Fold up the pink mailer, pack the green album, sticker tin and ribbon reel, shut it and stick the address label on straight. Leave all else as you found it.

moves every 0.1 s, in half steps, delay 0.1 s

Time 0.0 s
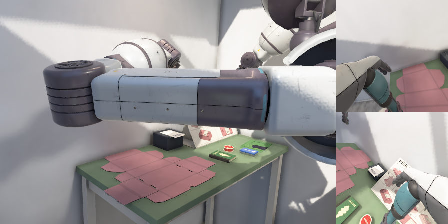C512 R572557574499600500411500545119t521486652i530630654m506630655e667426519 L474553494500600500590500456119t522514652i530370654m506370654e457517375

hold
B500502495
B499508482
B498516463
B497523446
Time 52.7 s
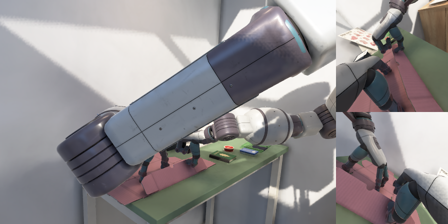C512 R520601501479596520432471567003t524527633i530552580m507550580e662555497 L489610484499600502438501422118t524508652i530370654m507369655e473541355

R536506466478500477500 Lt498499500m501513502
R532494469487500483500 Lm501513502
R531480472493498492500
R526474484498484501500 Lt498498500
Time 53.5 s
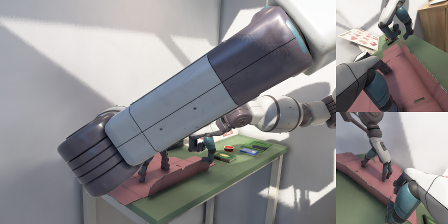C512 R533596491488599505419487557004t524527633i530552580m507550580e673545503 L490610484499600502437501422118t523509651i530370654m506370654e473541355

R519474513497458511500
R520476511497460511500
R518476511497460511500
R516480510497458509500
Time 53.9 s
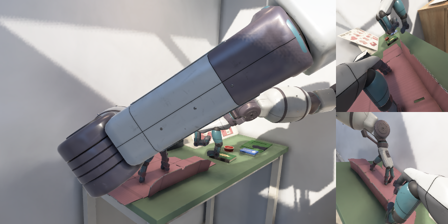C512 R537590493481598502407481533004t524527633i530552580m507550580e684531510 L490610484499600502437501422118t522508651i530370654m506370654e473541355

R515484508497458509500 Lt499499501
R512488505497458509500
R509492503495460510500
R504496501497464509500 Lt499499500
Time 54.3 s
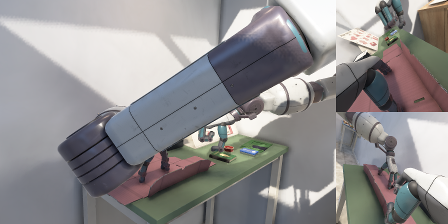C512 R540586493475597495403475505004t524527633i530552580m507550580e689517515 L490610484499600502437501422118t522508652i530370654m506370655e473541355

R502500499497468509500
R501502496496470507500
R499506496498470507500e484478515
R496510495498470507500e490512501
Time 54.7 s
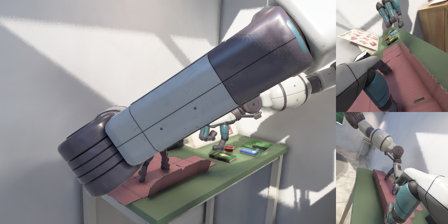C512 R541585492471595488407469483004t524527633i530552580m507550580e687507520 L490610484499600502437501422118t522508652i530370654m506370655e473541355

R494514487498468507500e493546485 Lt500499500m501511502
R491516484499464509500e490560480
R491520478499462509500
R489524476499460511500
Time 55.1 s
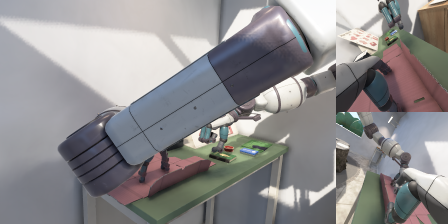C512 R541587489469593481415464463004t524527633i530552580m507550580e685513518 L490610484499600502437501422118t522508652i530370654m506370654e473540355

R487522477499460511500 Lm500511503
R487524477499460511500
R490520482498468507500
R493512492499482502500
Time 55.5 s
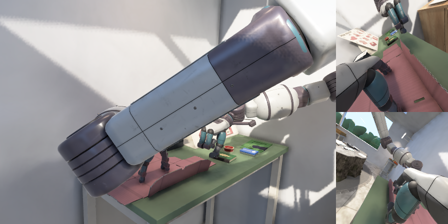C512 R539591484468591472431458441004t524527633i530552580m507550580e679524516 L490610484499600502437501422118t522508652i530370654m506370654e473541355

hold
hold
hold
hold
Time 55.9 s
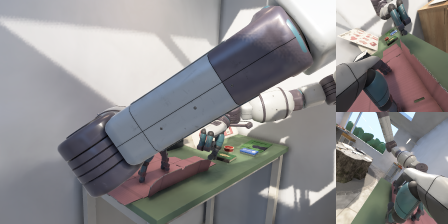C512 R538592482469590469437456436004t524527633i530552580m507550580e676526515 L490610484499600502437501422118t522508652i530370654m506370654e473541355

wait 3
Lm501511502
Lt500499500
hold
hold
Lm500510503
hold
hold
Lt501499501
hold
Lt501499500
hold
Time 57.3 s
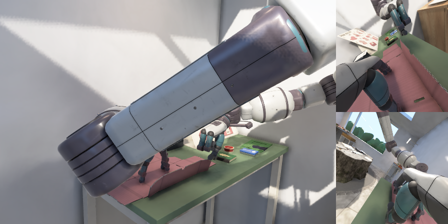C512 R538592482469590469437456436004t524527633i530552580m507550580e676526515 L490610484499600502437501422118t522508652i530370654m506370654e473540355

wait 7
Lt501499501
hold
hold
hold
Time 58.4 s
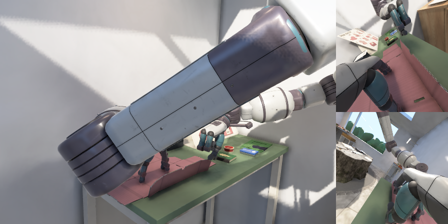C512 R538592482469590469437456436004t524527633i530552580m507550580e676526515 L490610484499600502437501422118t522508652i530370654m506370654e473540355

hold
R506502506500514494500 Lt502500500
R512500511500528487500e530464510
R517498514501536483500
R516496512501536483500
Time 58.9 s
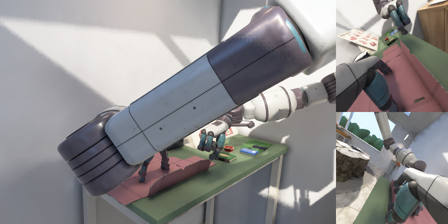C512 R540592483471591472429459442004t524527633i530552580m507550580e679523516 L489610484499600502437501422118t523508652i530370654m506370654e473540355

R514498510499536484500
R510498512499536484500
R505502511500536485500
R502504508502534485500
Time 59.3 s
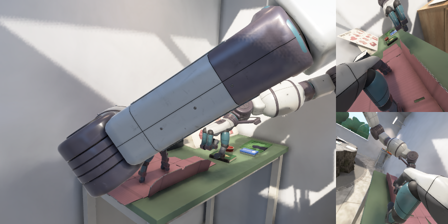C512 R543592485476595479413469462004t524527633i530552580m507550580e684514519 L490610484499600502437501422118t523508652i530370654m506370654e473541355

R497506503499534484500e506502498
R493506504499536484500 Lm500509503
R489512505501536483500
R485512505502536485500
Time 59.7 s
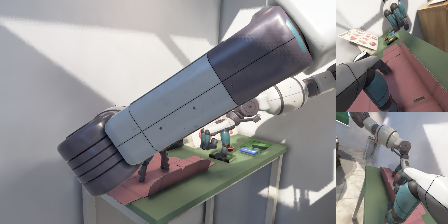C512 R544593486482597483403479485004t524527633i530552580m507550580e685513519 L489610484499600502437501422118t523508652i530370654m506370654e473541355

R481514506501536483500 Lt502500500
R480514504501538483500
R478516503503538482500 Lm500509502
R480518502503536482500
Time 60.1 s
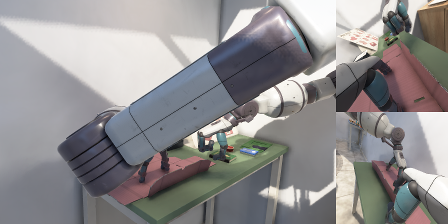C512 R541595487489599487401490510004t524527633i530552580m507550580e682521516 L489610484499600502437502422118t523508652i530370654m506370655e473541355

R480518502501536483500
R478516503501536483500
R477518501503536482500
R478518503503536482500 Lt502499500
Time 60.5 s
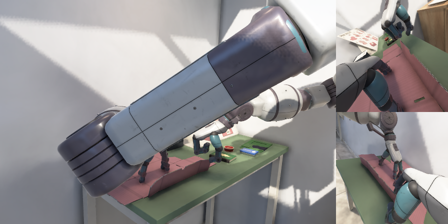C512 R538598488497599489406501534004t524527633i530552580m507550580e675530514 L490610484499600502437501423118t523508652i530370654m506370654e473541355

R478518503502536480500
R480518502500536481500e436536490
R478518503500536481500e434532489 Lt503499500
R478518504503534482500e435530486
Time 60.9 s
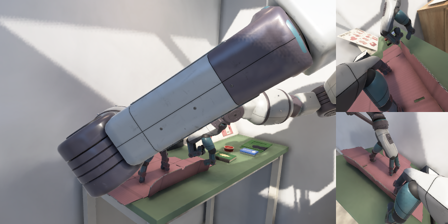C512 R534601488506599488418511557004t524527633i530552580m507550580e664538511 L489610484499600502437501423118t523508652i530370654m506370654e473541355

R468508518508524493500e451522490
R462498533512510507500
R463498536519502515500
R470502532523500522500 Lt502499501
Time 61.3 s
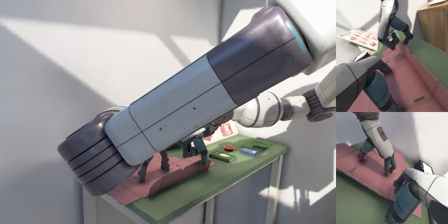C512 R528602491508599491430512570004t524527633i530552580m507550580e654543509 L489610484499600502437501423118t524509651i530370654m506369654e473541355

R472508525524500524500
R473506527525500526500
R473506527525498526500
R474508525524498524500e514516485
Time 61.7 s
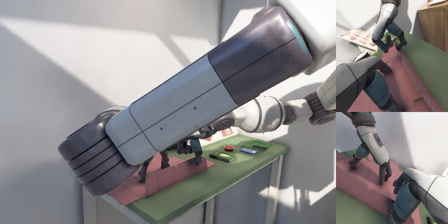C512 R522601498492599508430489571005t524526634i530552580m507550580e656545507 L490610484499600502437501423118t524508652i530370654m506370654e473541355

R476512524524500524500e512518484
R477516522523500522500
R481524518521500521500 Lt501500500
R482526518518500519500
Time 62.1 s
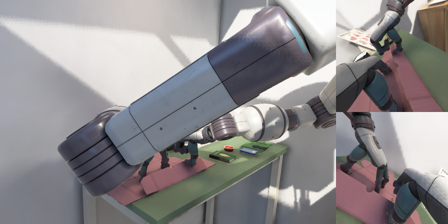C512 R517602503476594524433467566005t524526634i530552580m507550580e659549504 L489610484499600502437501423118t524508652i530370654m506370654e473541355

R484534517512500513500
R482540522
R480542523 Lm503509502
R480540525
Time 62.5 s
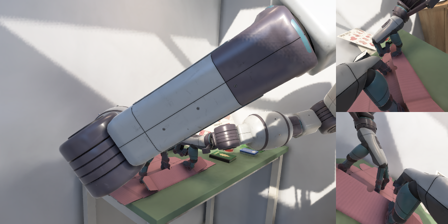C512 R515604504467589531436455562003t523527630i530552580m507550580e661552500 L490610484499600502437501422118t524508652i530370654m503369654e473541355

Lm504510502
hold
Lm505510502
Lt500499500
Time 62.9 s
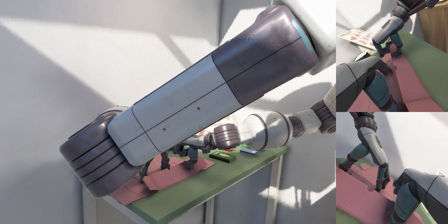C512 R515604503468590529435457563002t523529629i530552580m507550580e660552501 L490610484499600502438501422118t524508652i530370654m504369654e473541355

hold
Lm505510503
Lm505511503
hold
Lm505511502
Lm505512502
Lm506512502
hold
Lt499499500
Lm504511503
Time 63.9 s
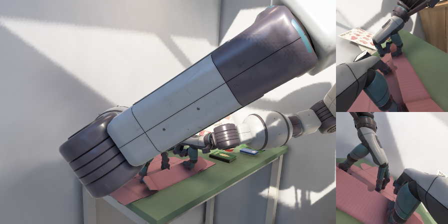C512 R515604503468590529435457563002t523528629i530552580m507550580e660552501 L490610484499600502438501421118t524508652i530370654m507370654e473541355

Lm503511503
hold
hold
Lm502510502
hold
hold
Lm501510502
hold
Lt499499500
hold
hold
hold
Lm501509502
hold
hold
hold
hold
hold
hold
Lm502508502
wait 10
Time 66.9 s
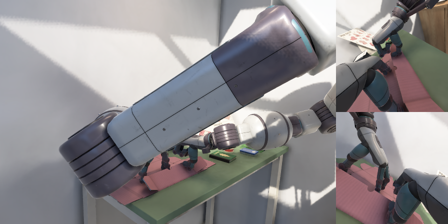C512 R515604503468590529435457563002t523528629i530552580m507550580e660552501 L490610483499600502438501422117t523508652i530370654m506370654e473541355

Lm502507503
hold
Lt500500501
Lt499504501
Lt499505501m501508502
hold
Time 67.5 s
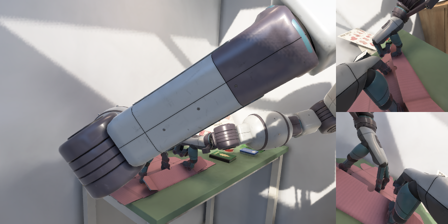C512 R515604503468590529435457563002t523528629i530552580m507550580e660552501 L490610483499600503438501422119t522509653i530370654m506370655e473541355

Lt499503499
R480538525502504499500 Lt500503499
R480538525496504495500 Lt500503499m501507501
R478540525492504488500e473498506 Lt500501500
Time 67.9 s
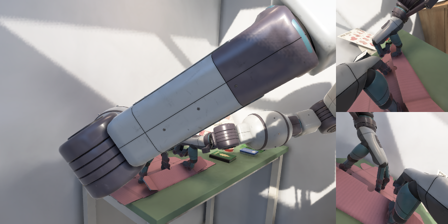C512 R515605503469591528435458563002t523528629i530552580m507550580e660552501 L490610483499600503437501422119t521514652i530370654m506370655e473541355

R479540527489504485500
R479542527488504483500
R480544525490504486500 Lt500499500
R480544525495504489500
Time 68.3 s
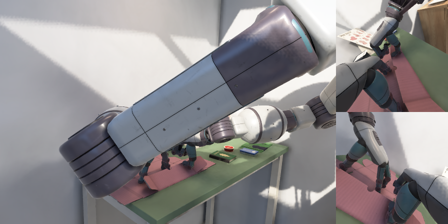C512 R515605504478596519431471566003t523528629i530552580m507550580e657549504 L490610483499600502437501422119t521514652i530370654m505370654e473541355

hold
hold
R484542522
Lm502507503
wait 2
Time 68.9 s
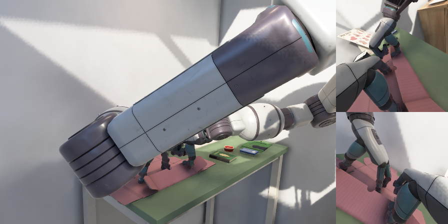C512 R515606504481597516430475567003t523528629i530552580m507550580e655548505 L490610483499600503438501422119t521514651i530370654m506370654e473541355

hold
hold
hold
hold
hold
Lm502507502
hold
hold
hold
hold
hold
hold
hold
hold
hold
hold
hold
hold
hold
hold
hold
hold
Lm502507502
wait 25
R489534518
R491526513 L496528499
R495520510 L496514499
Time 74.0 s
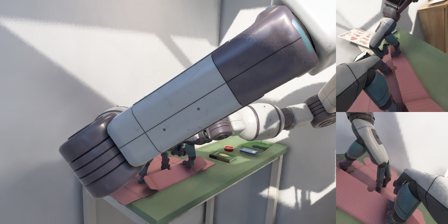C512 R515606504481597516430475567003t524528630i530552580m507550580e655548505 L490610483499600503438501422119t521514652i530370654m506370654e473541355

R498516507 L495496497
R498516507502504499500 L489478491494498500500
L478464484501494498500m500505501
L467462468512488490500m499496499
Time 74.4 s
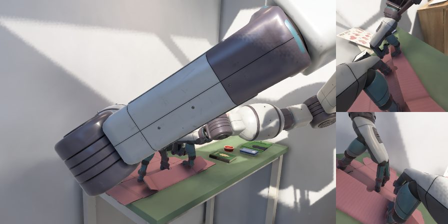C512 R515605504481597517431475568003t525527631i530552580m507550580e656548505 L489608483499600500438500422119t521514652i530370654m508375656e472540354

L462472457518484484500m498494498
L463486448522480483500
R499518502 L473492452522478483500
L488498453524478484500m500499500
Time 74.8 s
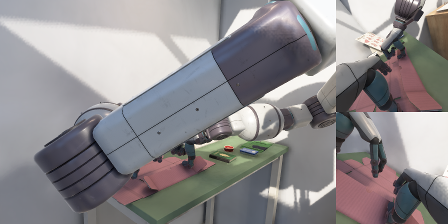C512 R515605504481597518431474568004t524527632i530552580m507550580e656548505 L482600476506599512447514416119t521514652i530370654m506371655e471539339

L501500456525478486500
L517504461525480486500
L529502470525482486500e531518424
L533496484524488489500
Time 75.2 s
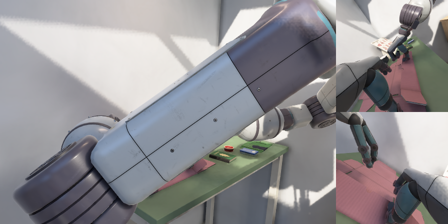C512 R515605504481597518431474568004t524527632i530552580m507550580e656548505 L482598468512594530462533414119t521514652i530370654m506370655e475542320

L527486492520496492500
L528480502513500494500
L530482508503500497500
L534488517492500502500
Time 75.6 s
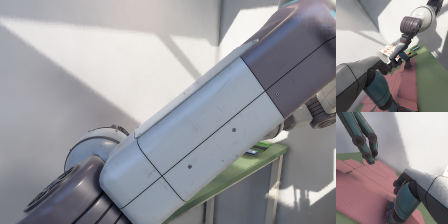C512 R515605504481597518431474568004t524527632i530552580m507550580e656548505 L488594466516589544468547417119t521514652i530370654m506370655e479545312

L537496524485500505500
L537504533477500507500
L536510535471500509500
L531512534470500511500
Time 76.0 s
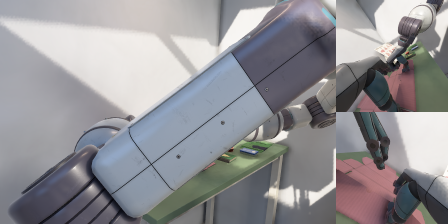C512 R515606504482597518432474568004t524527632i530552580m507550580e655548505 L495592470513593536467538414119t521514651i530370654m506370655e476542318

L526514530474500510500t501499500
L520512523481500506500
L513510515489500503500t502498500
L494500494504500499500
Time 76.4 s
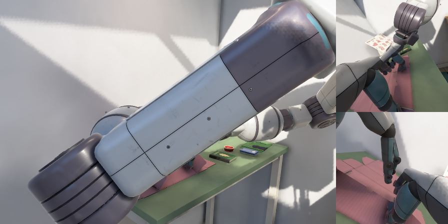C512 R515606504482597518432474568003t524527632i530552580m507550580e655549505 L500595476507598519465520409119t521514651i530370654m506370655e474543331

L477494473515500493500e497488449
L462494459522500491500t501498500e497482428
L454498460522500491500t500496501
L450514467515500493500t500497501
